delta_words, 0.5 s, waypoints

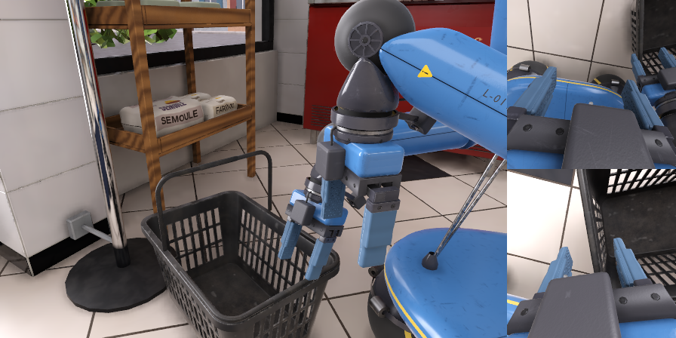R 81 402 509, -28 94 -21, -60 0 80, 60. L 119 240 366, 0 100 0, -22 0 98, 94. Camera 691, 0 40 92, 100 1 0

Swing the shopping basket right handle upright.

R left 12 down 36 near 10 cw 1 tipright 1 close 37 L right 0
